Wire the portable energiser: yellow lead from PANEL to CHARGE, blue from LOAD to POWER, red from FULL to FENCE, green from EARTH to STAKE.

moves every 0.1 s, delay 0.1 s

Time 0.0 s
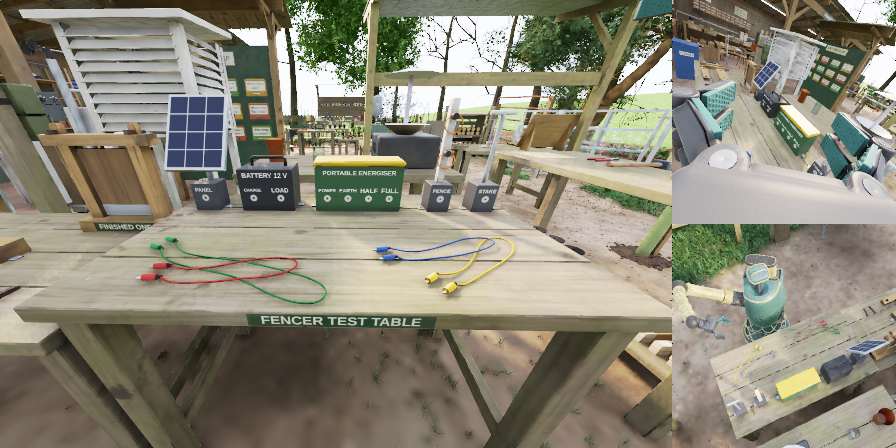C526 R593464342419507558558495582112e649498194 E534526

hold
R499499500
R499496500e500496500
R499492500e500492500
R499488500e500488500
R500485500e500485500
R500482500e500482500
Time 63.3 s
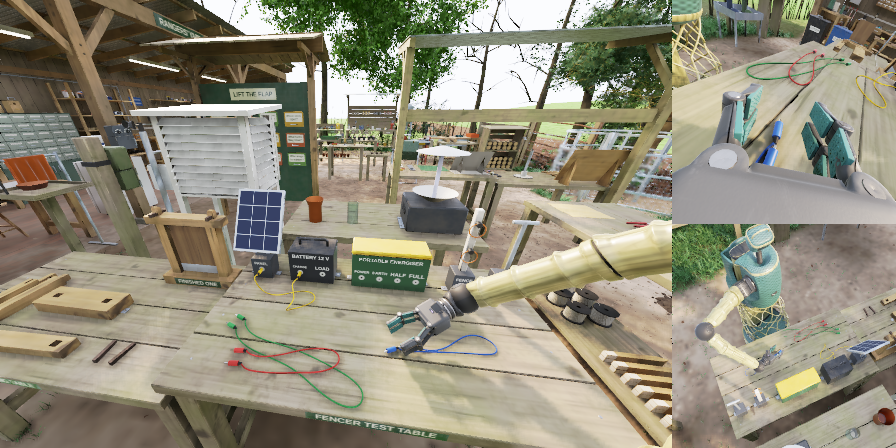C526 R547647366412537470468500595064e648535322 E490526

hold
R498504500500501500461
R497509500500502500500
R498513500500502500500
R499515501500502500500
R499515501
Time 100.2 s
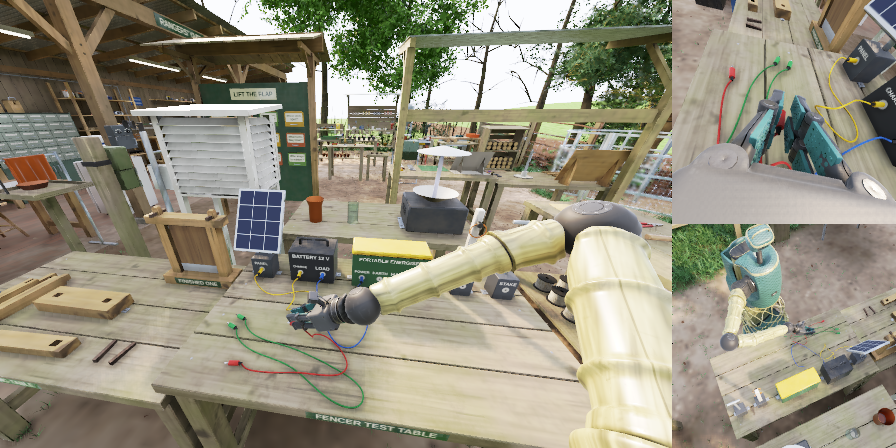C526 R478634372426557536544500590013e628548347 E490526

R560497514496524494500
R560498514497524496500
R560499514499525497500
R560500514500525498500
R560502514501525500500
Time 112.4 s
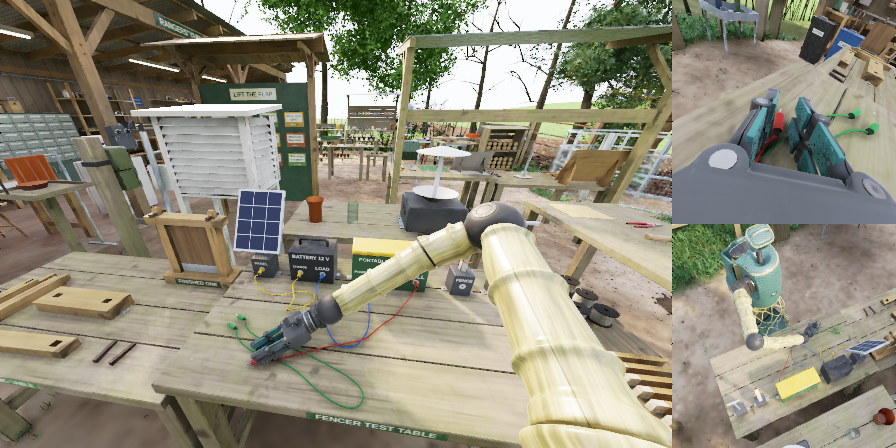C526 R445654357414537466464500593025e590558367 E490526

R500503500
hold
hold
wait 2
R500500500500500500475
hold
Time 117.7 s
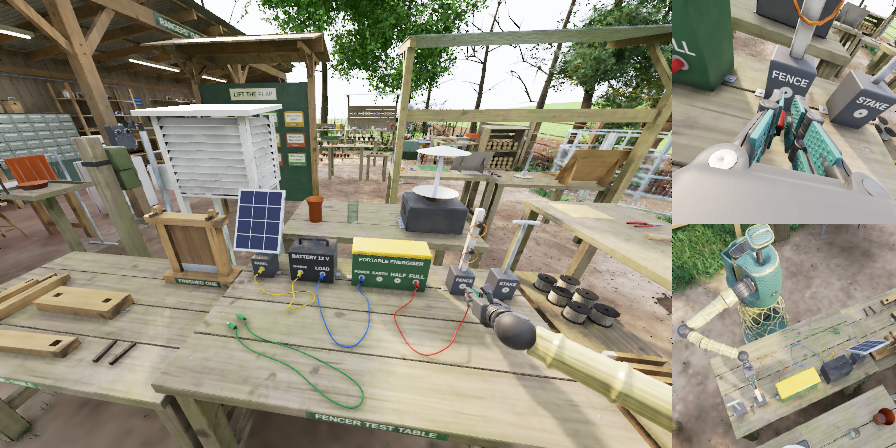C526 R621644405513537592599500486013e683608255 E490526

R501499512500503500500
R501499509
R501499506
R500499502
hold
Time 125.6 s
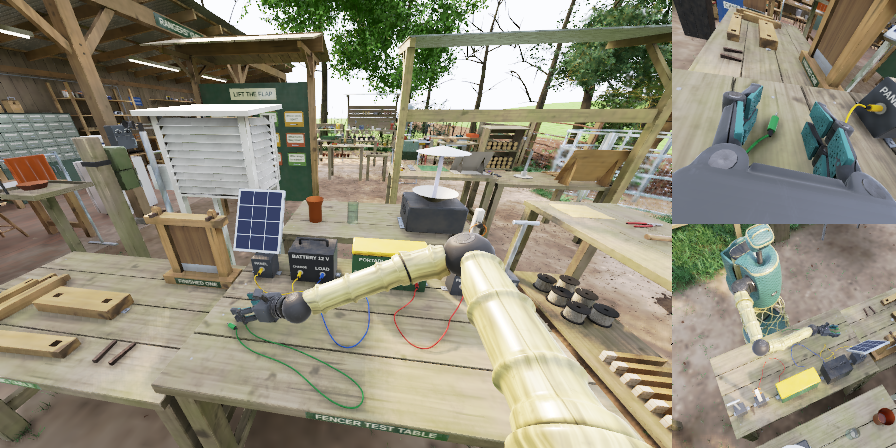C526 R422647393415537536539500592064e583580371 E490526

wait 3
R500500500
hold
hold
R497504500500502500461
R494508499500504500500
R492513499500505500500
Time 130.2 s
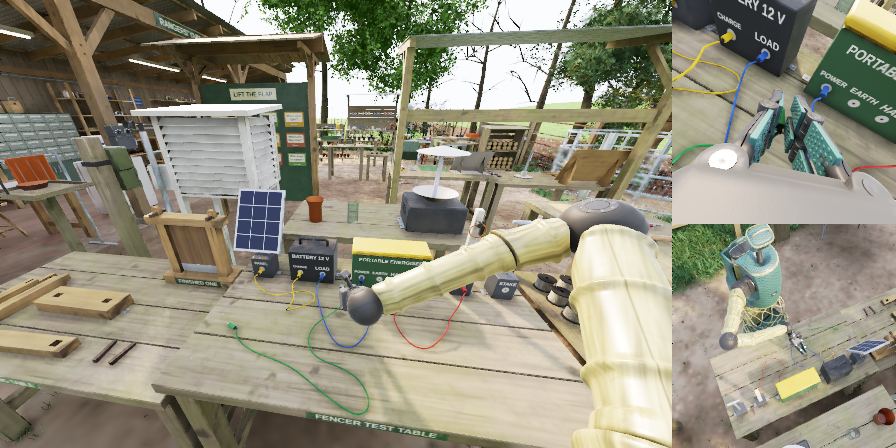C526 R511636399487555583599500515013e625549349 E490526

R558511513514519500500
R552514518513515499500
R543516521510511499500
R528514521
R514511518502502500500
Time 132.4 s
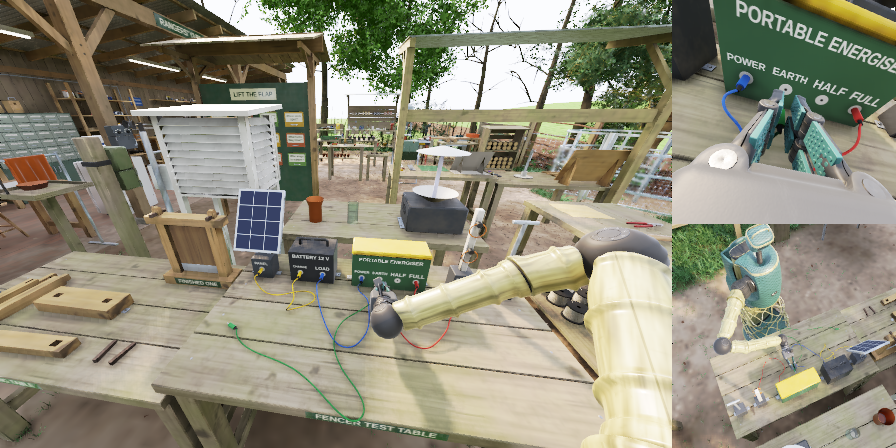C526 R540645413512537592599500487013e636562344 E490526

R501500514500506500500
R501500513500506500500
R501500511500505500500
R501499508
R500499506500501500500
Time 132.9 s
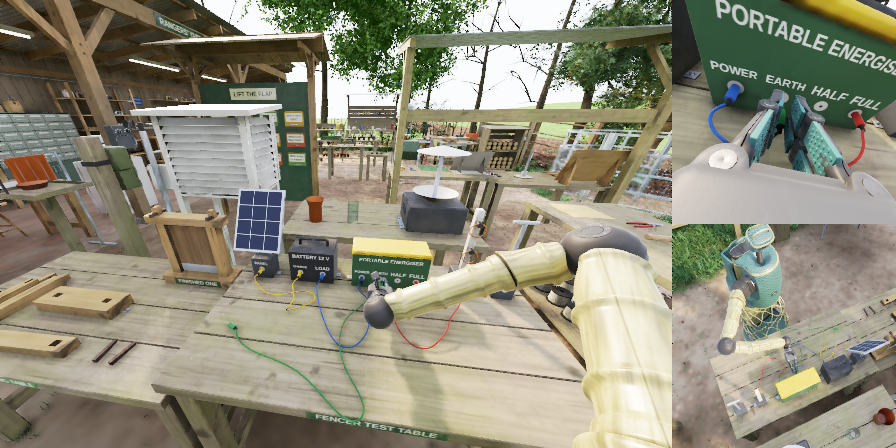C526 R541645420521537591598500478013e632562348 E490526

hold
hold
hold
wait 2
R500499502
R500499504
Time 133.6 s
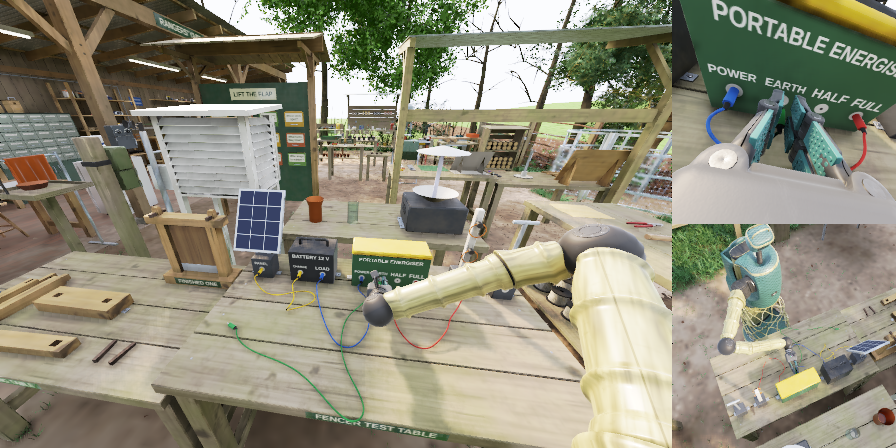C526 R541645421521537591597500478013e631562348 E490526

R501499506
R501500507
R501500507
R500500506
R500499504
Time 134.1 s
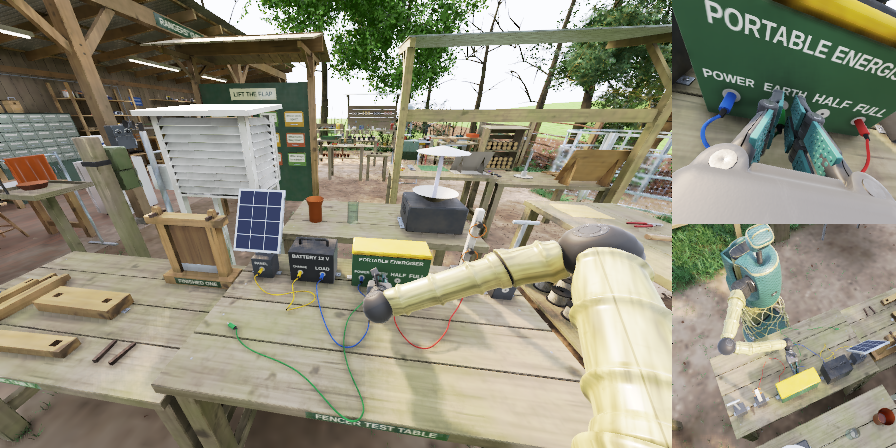C526 R542645424521537591597500478013e631562348 E490526

hold
hold
R500500503
hold
hold
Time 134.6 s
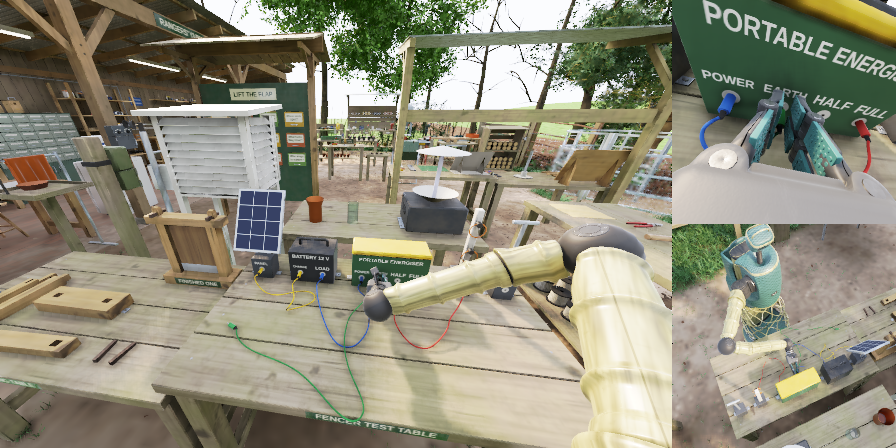C526 R542645425521537590597500478013e631562348 E490526

hold
R500499505
R501499508
R501500510
R502500512
hold
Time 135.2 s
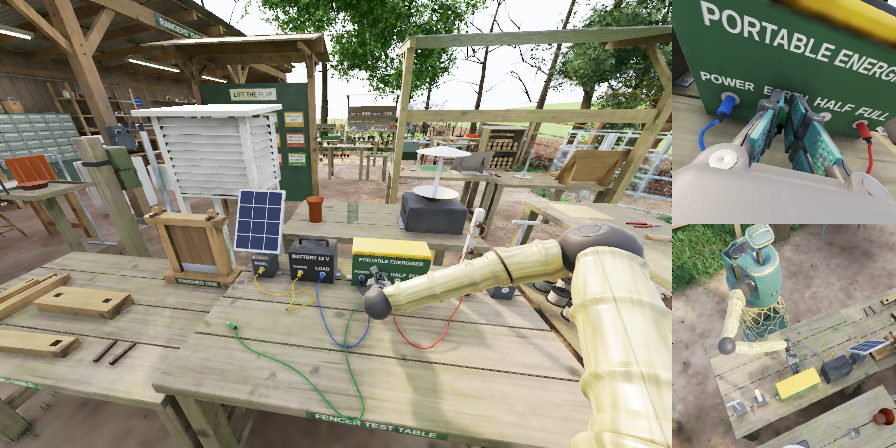C526 R542645426521538590597500478013e631562349 E490526

hold
hold
hold
hold
R502500509
R502500510
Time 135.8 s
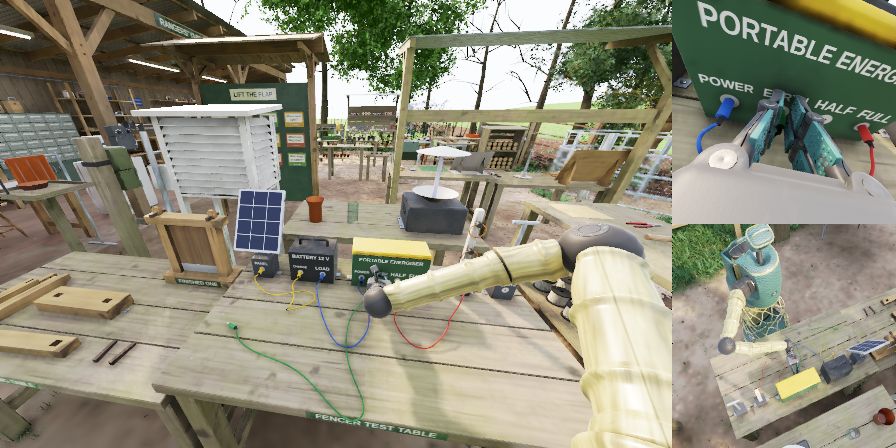C526 R542645427520538590598500478013e631562349 E490526

hold
hold
R502500510
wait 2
R501500507
R501500504
R500500501
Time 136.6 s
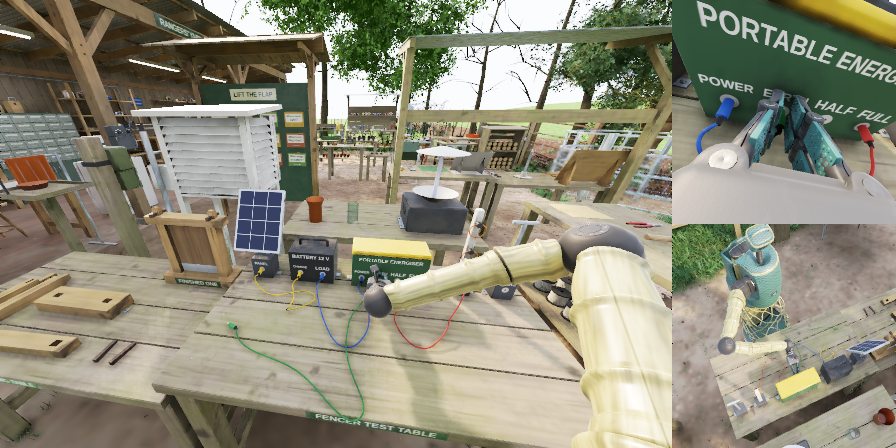C526 R542645427521538590598500478013e631562348 E490526

R500500499
R500499498
hold
hold
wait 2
R500499498500500500515
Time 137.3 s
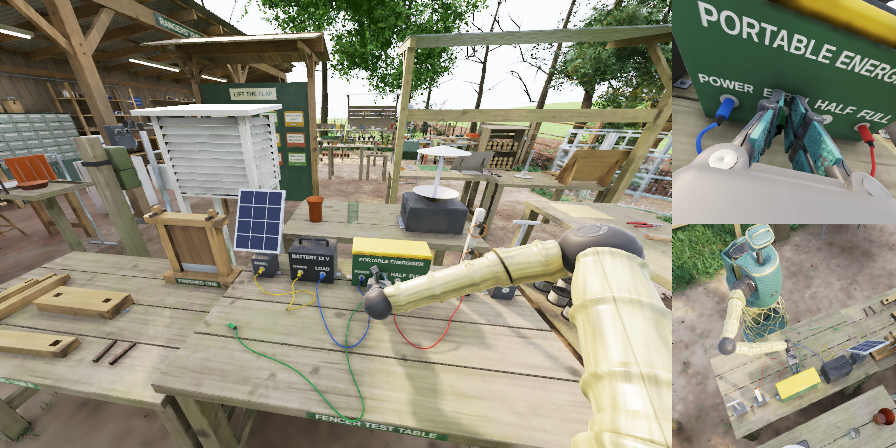C526 R542645427520537591598500478013e631562348 E490526

hold
hold
hold
R497496495
R492489484
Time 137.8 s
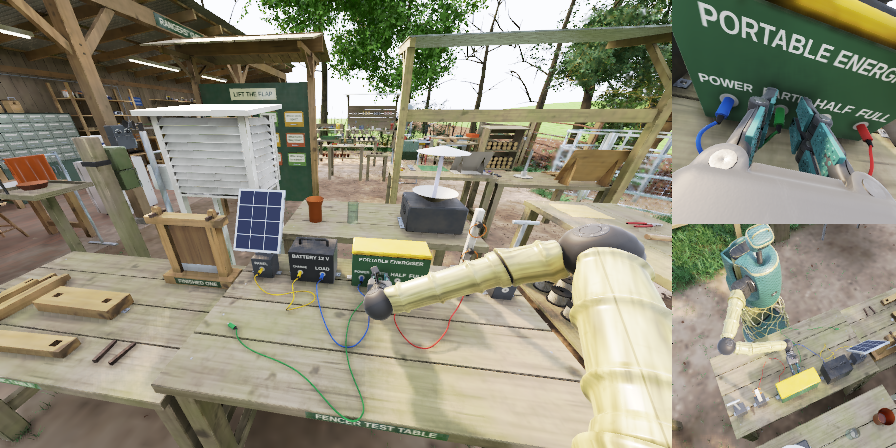C526 R542645426520537591598500478028e631562348 E490526

R483482475495498501500
R472479472487494502500
R464481474481491503500
R462486479479490503500
R461491484478489502500
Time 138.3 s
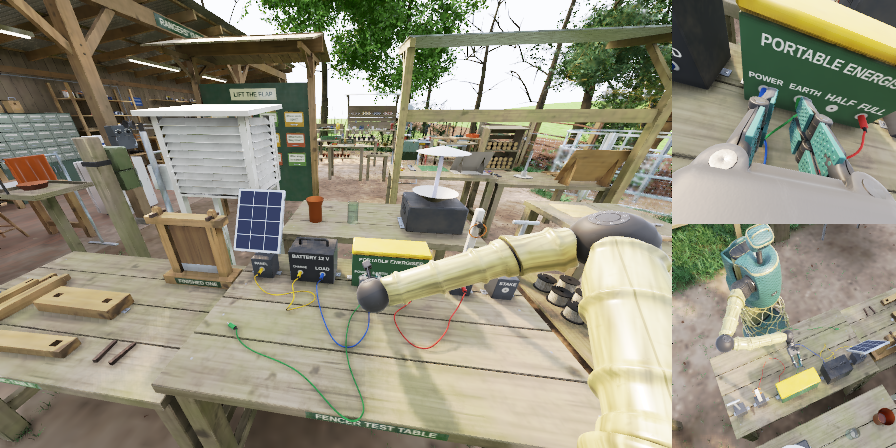C526 R530636414511554583599500487028e631554346 E490526

R460493486478488502500
R457494487479486501503
R454495487480485500500
R450497488481484499506
R444498487483482498500
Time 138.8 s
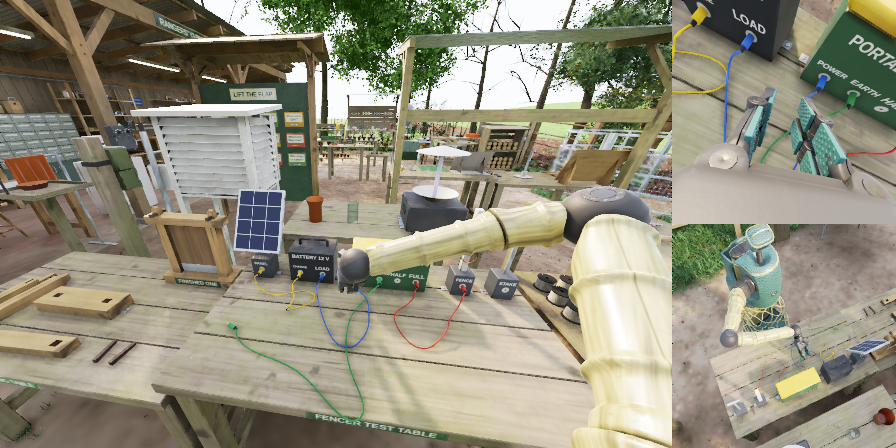C526 R505633405493583555599499514035e619541350 E490526

R440498485487480498506
R439500484491480498500
R439501484496480499506e459500519
R439501485501480501500e462504517
R440502484506480504506e467507515
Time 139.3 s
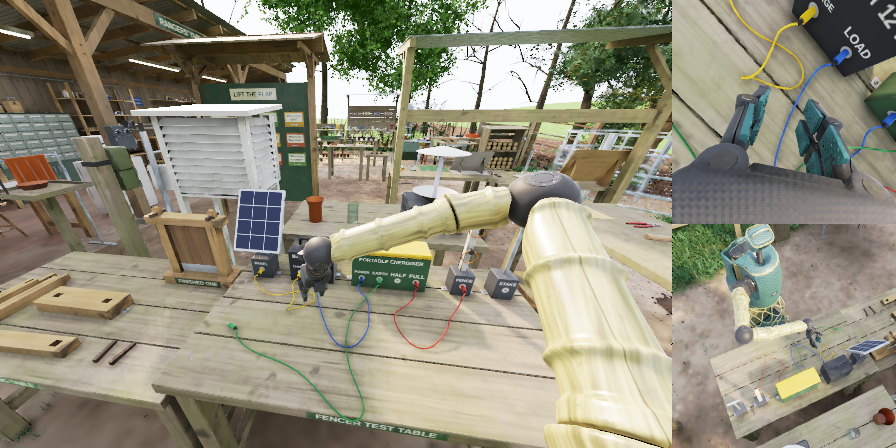C526 R476633397481590539589499545047e601538358 E490526

R441503484510481507500
R445503484512482511506
R451505486513483513500
R456506487514484514504
R459507488514485516500e500548513
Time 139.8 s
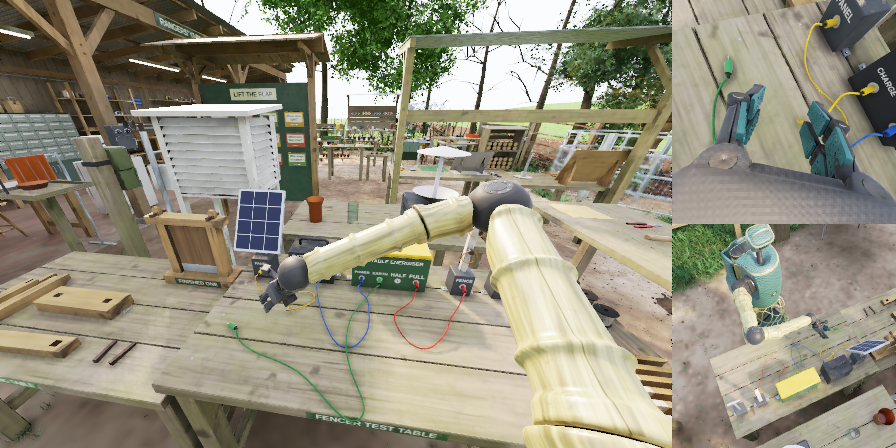C526 R447635389454577545570500572061e586544365 E490526

R461508489514487517500
R463510490514488519500
R464513491513489519500
R464517492511490518500
R468520495508493513503
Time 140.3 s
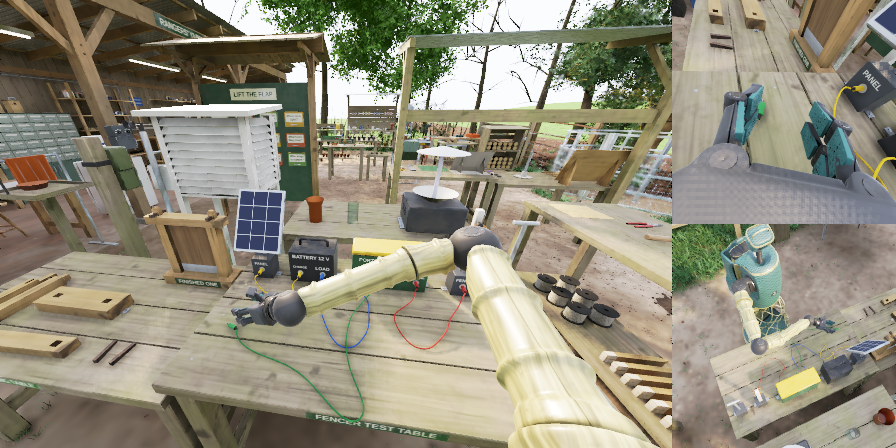C526 R427641383425547546552500585062e585575371 E490526

R477520498504497507500
R487514499502499503500
R495507500
hold
hold
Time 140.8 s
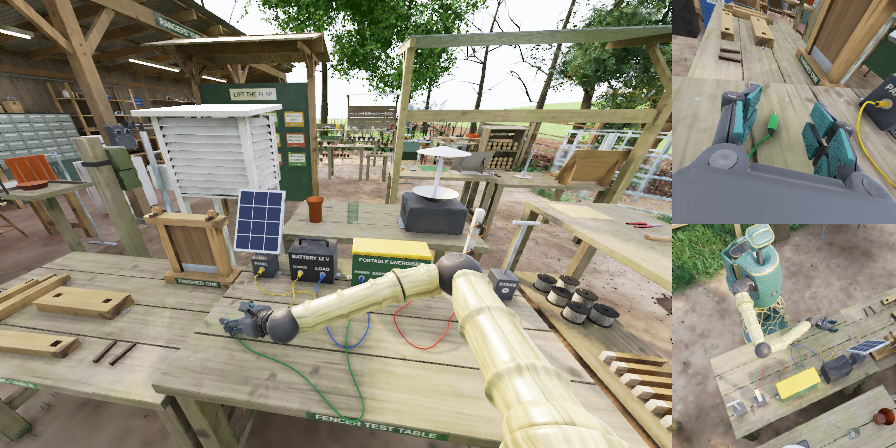C526 R418648383419538545548500588065e581595371 E490526

hold
hold
R497504500500500500460
R494508500
R492513500
R492515500
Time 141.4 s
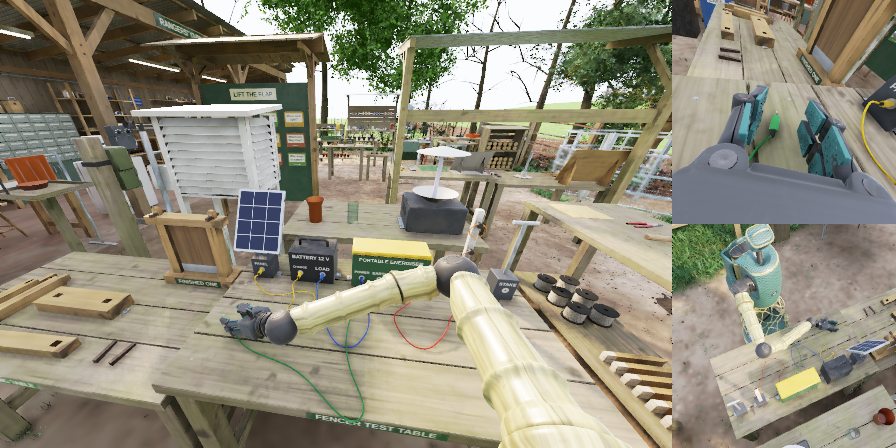C526 R416650383419538545548500588039e580597372 E490526

R495514500
R498512500
R499510500
R499507499
hold
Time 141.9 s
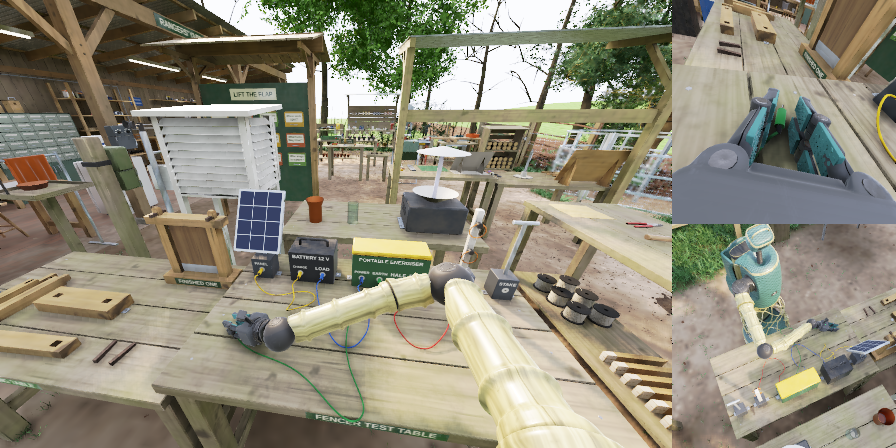C526 R414656383419537545548500588025e577603371 E490526

hold
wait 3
R499503500
R499502500500500500475
hold
hold
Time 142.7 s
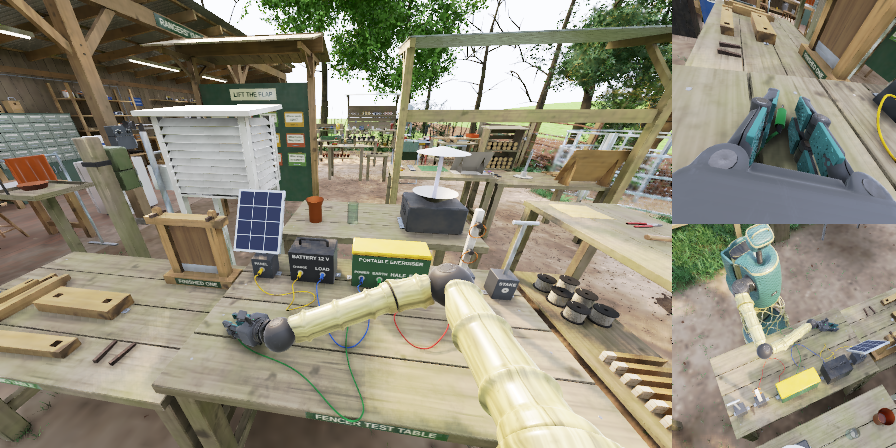C526 R415656383419537545548500588024e577604371 E490526

hold
R501500500
R504493500
R510483500
R525475499500501499500
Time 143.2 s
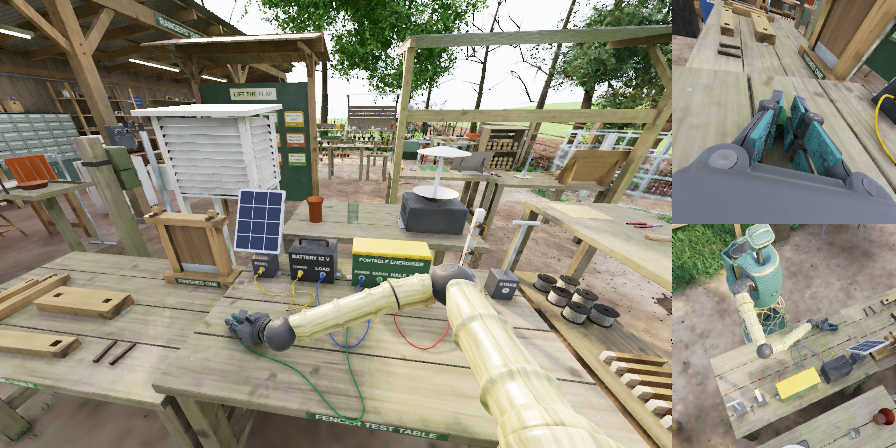C526 R416654382419537545548500588013e578603371 E490526

R541474499499501499500
R552477498498502498500
R559481498497504496500
R561485498497506495500
R562487499496508494500
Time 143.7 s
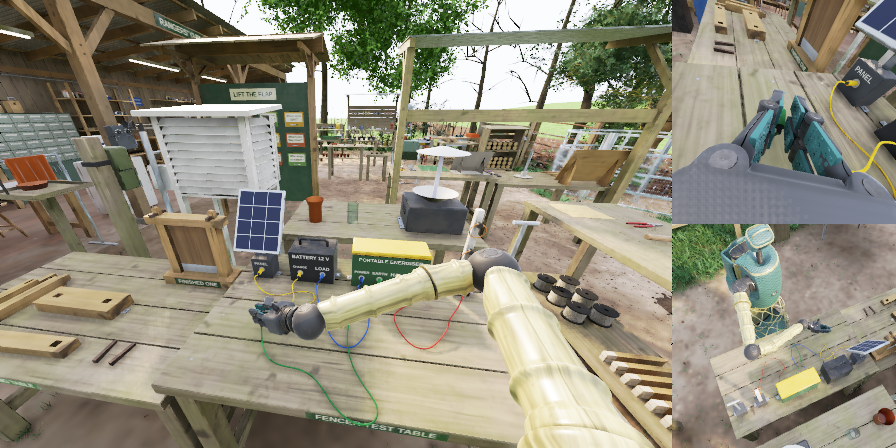C526 R441643382423542548553500585013e599589367 E490526

R563489500496509494500
R563491500496509494500
R564493499495509494500
R563494499495509495500
R564495500496510495500
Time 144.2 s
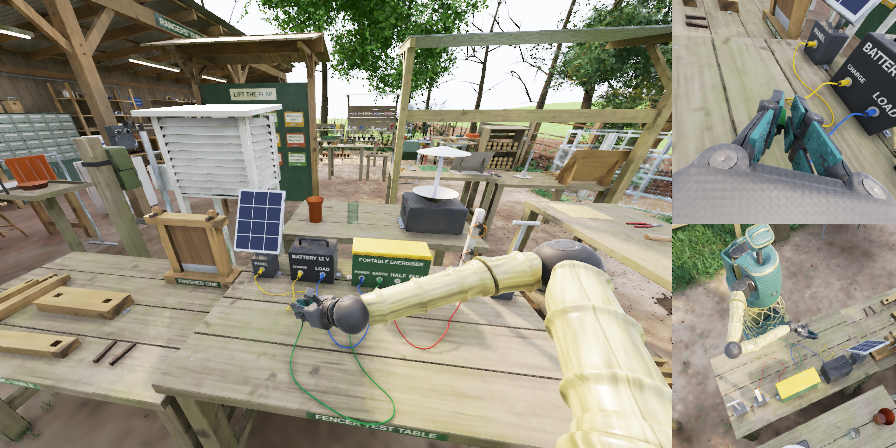C526 R475637382436552556566500576013e625574354 E490526

R564495501496510496500
R564497500496510496500
R564498500496511496500
R564498500497511497500
R564498501497511498500e542508447
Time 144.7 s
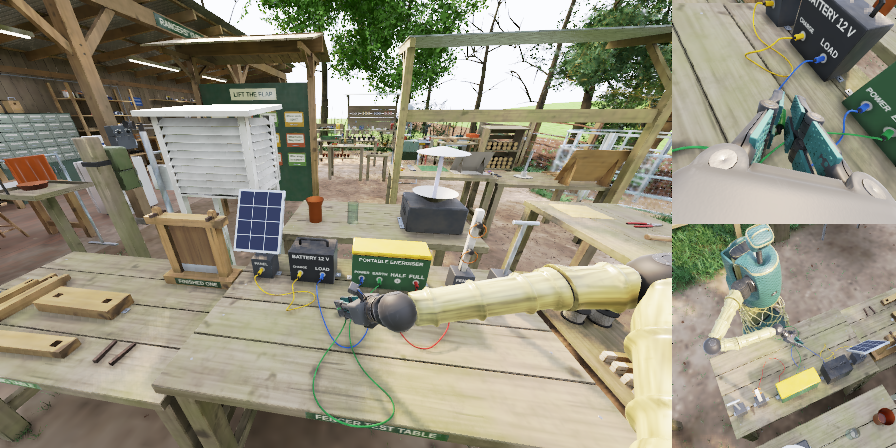C526 R513635383452560564580500561013e655569327 E490526

R564498501498511498500
R565499501498511499500
R565499501499511499500
R564500500500511499500
R564501501500511500500
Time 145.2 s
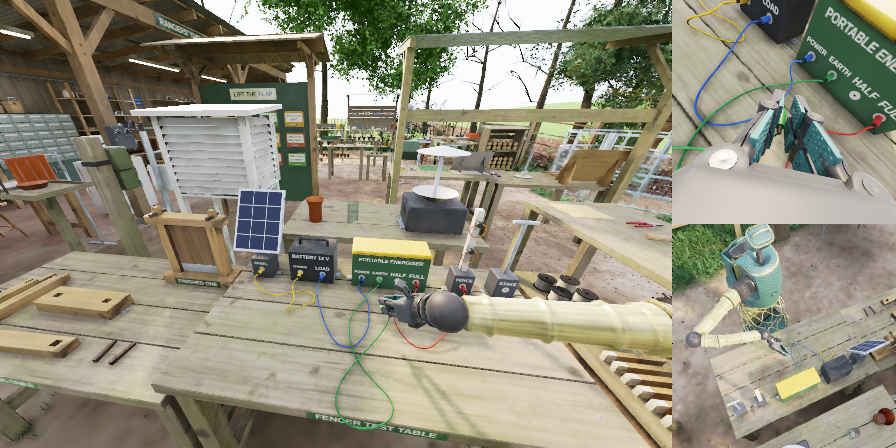C526 R547634384466563570590500544013e675577295 E490526

R564501502501511500500
R563501501502511500500
R563501501502511501500
R564501501503511501500
R564502501504511500500e505521444
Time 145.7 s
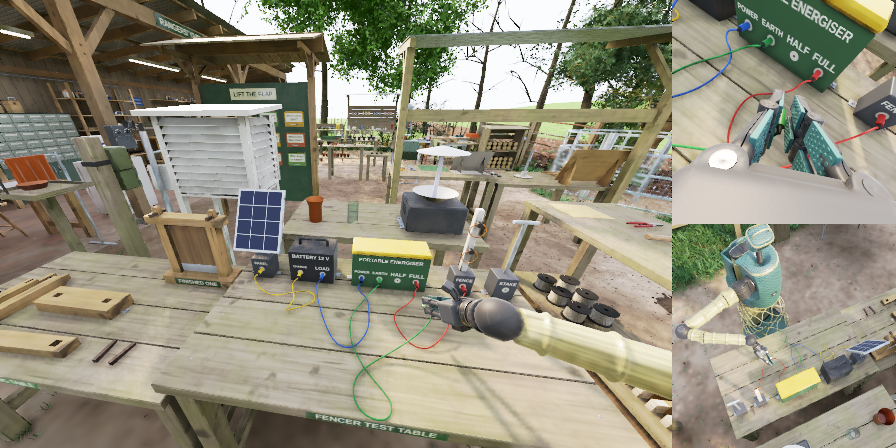C526 R578635385478560577596501527013e683588267 E490526

R563503502505511500500e502517449
R562503502505510501500
R563503503506511501500
R563504503507511500500
R563505504507510500500
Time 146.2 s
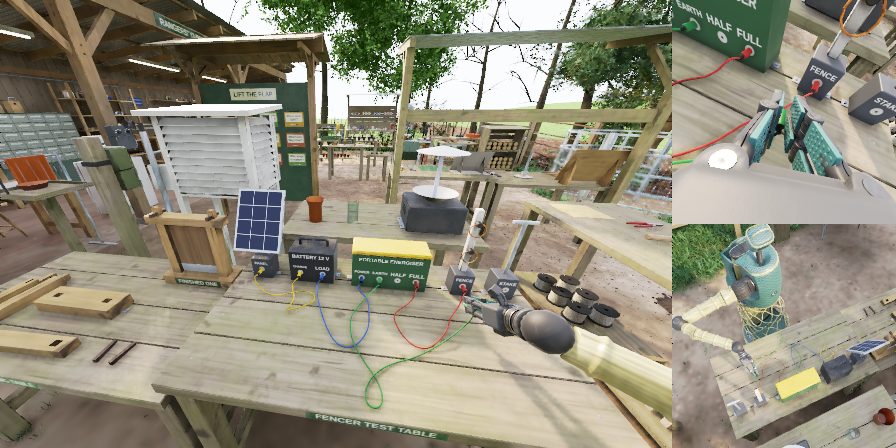C526 R613636387493552585600501508013e684599240 E490526

R563506505508510500500
R563507507508510499500
R561508509508509499500
R556510513506507499500e496513493
R549511515505506499500e498509501
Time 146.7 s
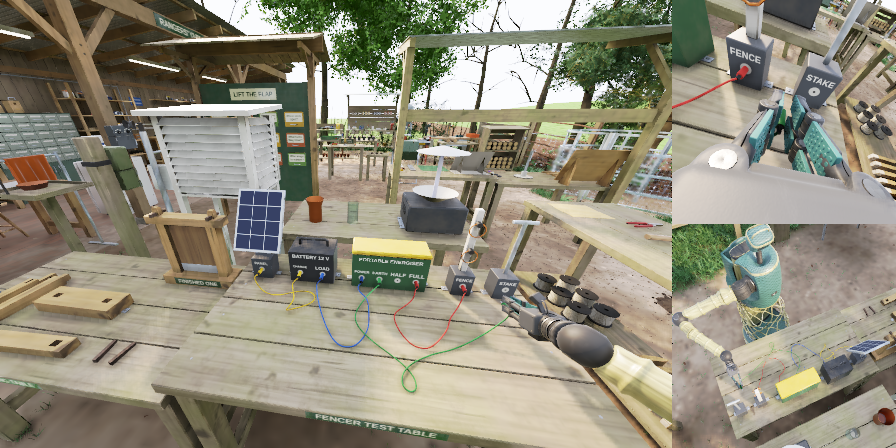C526 R649641392508539591600500491013e681609224 E490526

R533511517
R518509516
R507504510
hold
hold
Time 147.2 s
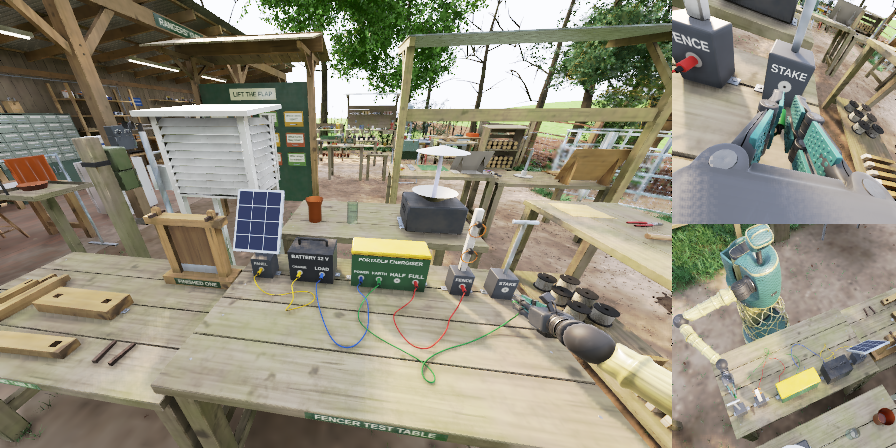C526 R659646398511537592599500488013e680610227 E490526

hold
hold
hold
hold
R498499500
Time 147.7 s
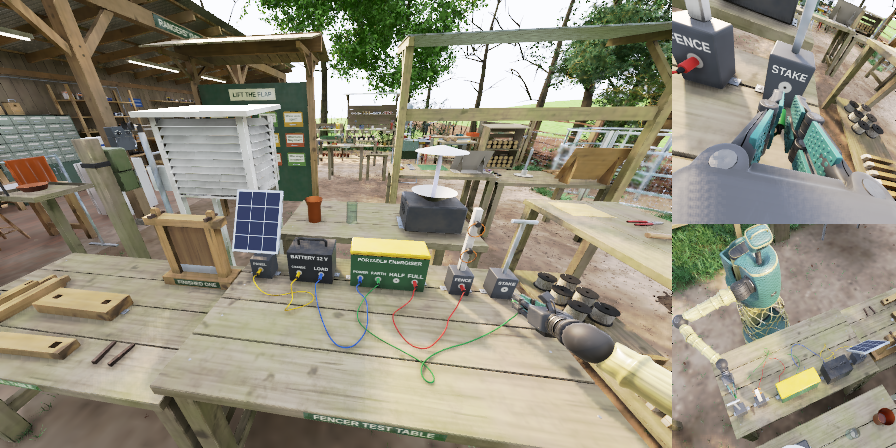C526 R658645397511537592599500488013e679610227 E490526

hold
hold
hold
R501501504
R501501509501501500500
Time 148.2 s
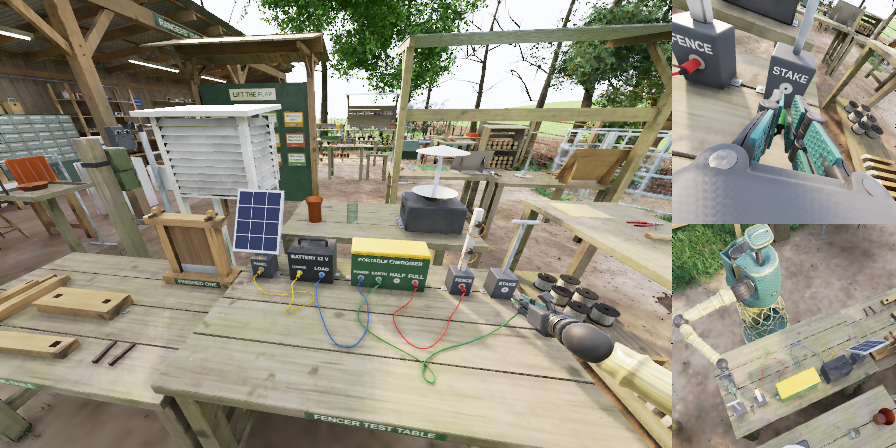C526 R658645398511537592599500488013e681610228 E490526

R501501513
R501500515500502500500
R502500514
R502500512500502500500
R500499509
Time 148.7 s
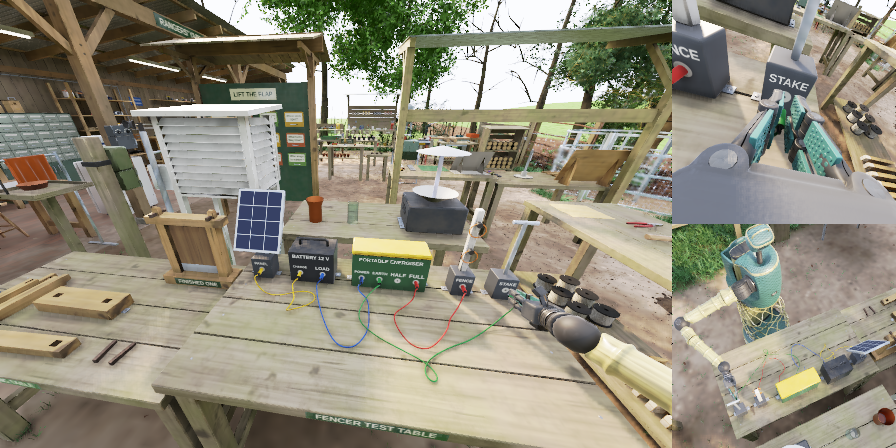C526 R660645405514537592599500485013e682610235 E490526

R499499506
hold
hold
hold
hold
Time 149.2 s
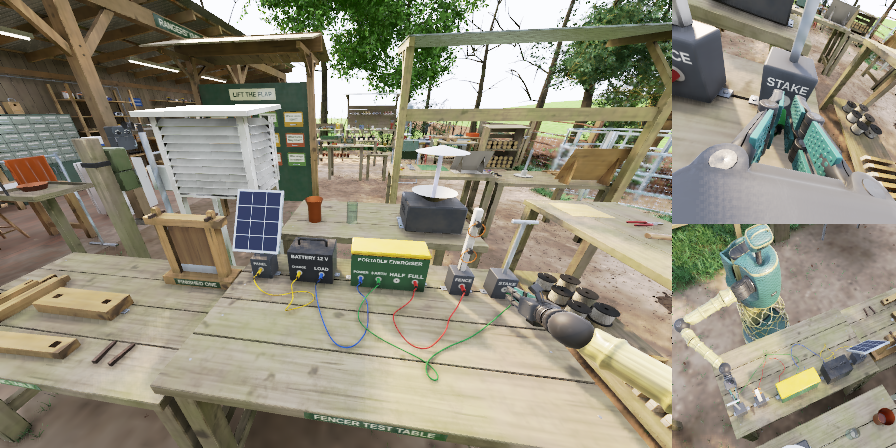C526 R659646407514537592599500484013e681610238 E490526

hold
hold
hold
R498499500
R498499500
hold
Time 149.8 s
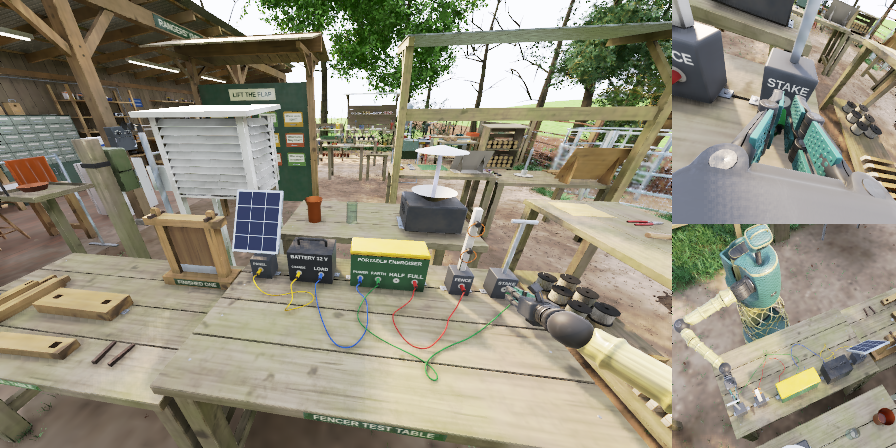C526 R658645407514537592599500484013e680610238 E490526

hold
hold
R500500501
R501500503
R502500506
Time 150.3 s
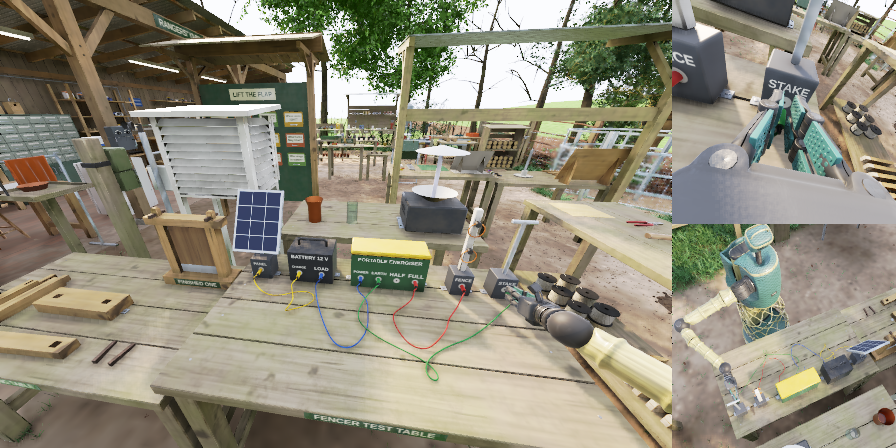C526 R659645407514537592599500484013e681610238 E490526

R501501507
R501501507
R501500506
R500500505
hold
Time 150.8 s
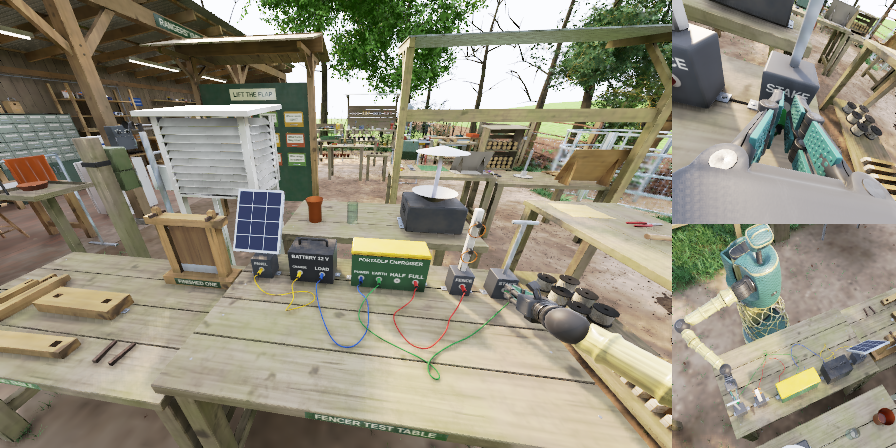C526 R660645410514537592599500485013e683608242 E490526

hold
hold
hold
R500500505
R501500508
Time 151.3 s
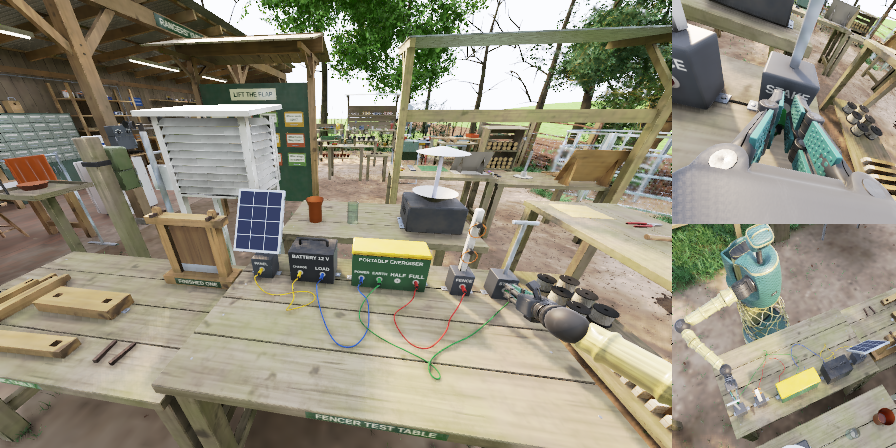C526 R661645411514537592599500484013e683608242 E490526

R501500511
R501500512
R501500511
hold
hold
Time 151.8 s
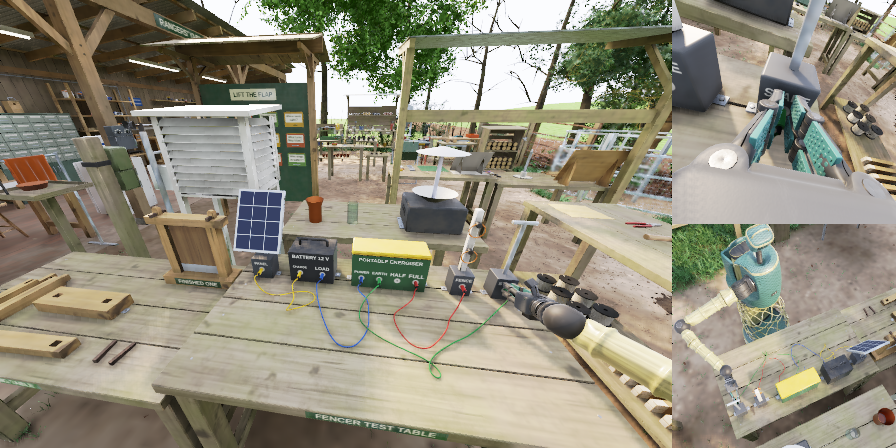C526 R661645413514538591599500484013e684606245 E490526

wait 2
R500500505
R500500503
R499500500
R499500499
R498500499
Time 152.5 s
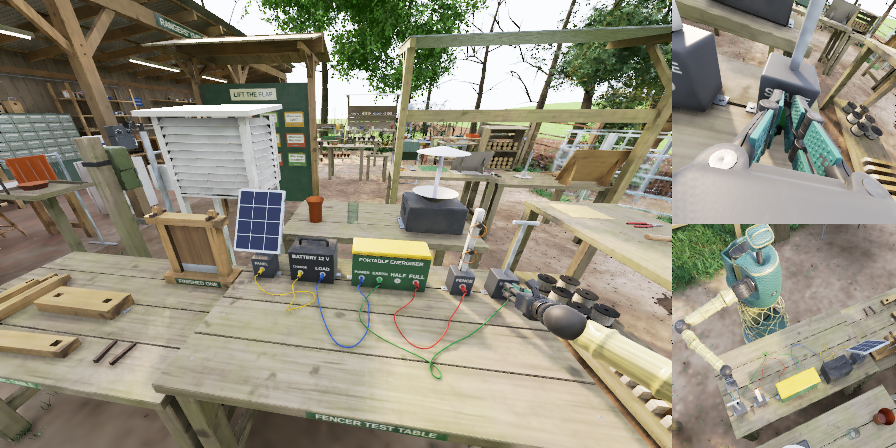C526 R661645412515537592599500484013e683607244 E490526

R498500499
hold
R499500498
hold
R498500499
